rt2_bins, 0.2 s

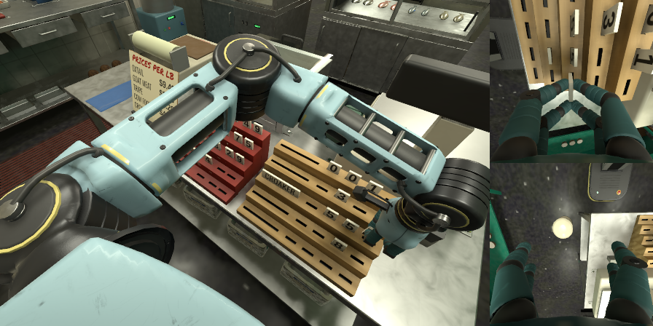R 375 -427 339, 0 0 -100, 0 100 0, 112, tips 19 -66 131, 19 66 131, -19 66 131, -19 -66 131. L 431 -60 150, 20 1 -98, 98 0 20, 0, tips 19 7 130, 19 -9 131, -19 -5 130, -19 6 130. Base. Head 39 50. Camera 113 45 600, 50 41 -77, 63 -78 0

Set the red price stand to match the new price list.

0 128 128 128 128 128 128 0 128 128 128 128 128 128 128 128 128 128 128 128 121 160 136 130 130 128 255 128 128 128 128 128 128 128 128 128 128 128 128 128 128 128 128 128
